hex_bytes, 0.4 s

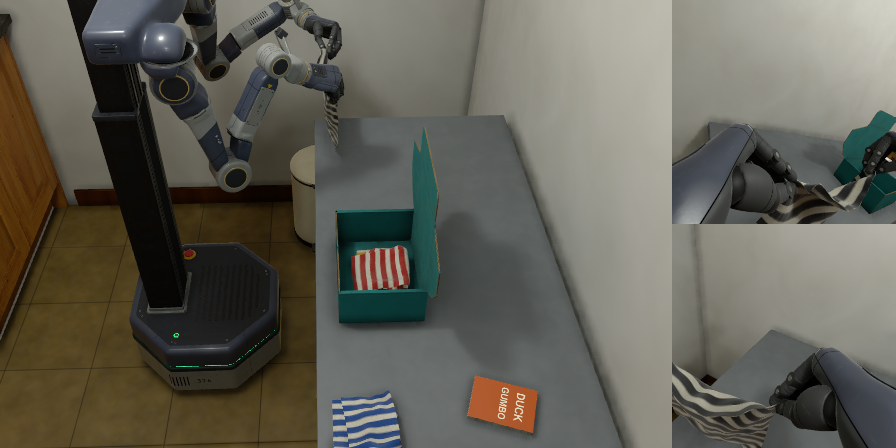R -23 996 1558, 10 89 44, 98 -17 12, 0, tips 12 47 124, 23 49 125, 3 52 127, -12 49 120, -27 49 110. L -28 1004 1781, 4 40 -92, -98 21 4, 0, tips 14 -39 125, 21 -51 126, 4 -49 125, -13 -47 122, -28 -49 109. Base. Camera 2044, 0 69 72, 100 0 0

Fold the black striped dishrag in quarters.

77280791B7EE7F77F2FF88008008008008008008008008008008008008008008006BC81A86A7E980C809FFF800800800800800800800800800800800800800800800800800800
